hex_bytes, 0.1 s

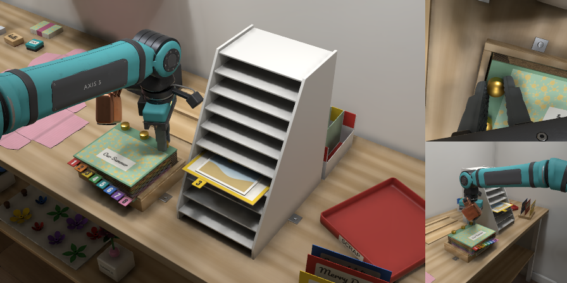R -128 787 994, 0 100 0, -15 0 -99, 20. Base. Camera 884, -1 62 78, 100 2 0

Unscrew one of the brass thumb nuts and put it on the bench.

8008017F2801800556FFD800800800
